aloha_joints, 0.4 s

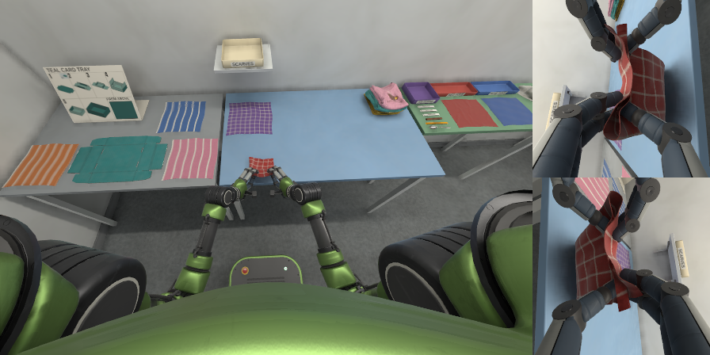R joints -13 -16 115 17 -67 -16, 516 -45 908, 83 50 -25, 30 0 96, 0, tips 0 -5 144, 12 7 146, -12 8 146. L joints -14 -15 112 18 -66 -16, 519 32 901, 81 -53 -25, -29 0 -96, 0, tips 0 6 143, 12 -6 145, -12 -8 145. Torso joints 646. Base. Camera 97 -3 1634, 48 -2 -88, -4 -100 0
[-0.250, -0.255, 1.963, 0.313, -1.154, -0.283, 0.00, 0.000, 0.006, 0.143, 0.012, -0.006, 0.145, -0.012, -0.008, 0.145, -0.228, -0.274, 1.999, 0.305, -1.171, -0.272, 0.00, 0.000, -0.005, 0.144, 0.012, 0.007, 0.146, -0.012, 0.008, 0.146, 0.646, 0.000, 0.000, 0.000]

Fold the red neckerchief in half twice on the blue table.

[-0.270, -0.302, 2.081, 0.288, -1.163, -0.261, 0.00, 0.000, -0.008, 0.136, 0.012, 0.005, 0.140, -0.012, 0.004, 0.140, -0.243, -0.322, 2.116, 0.284, -1.177, -0.257, 0.00, 0.000, 0.000, 0.142, 0.012, 0.002, 0.144, -0.012, 0.003, 0.144, 0.646, 0.000, 0.000, 0.000]
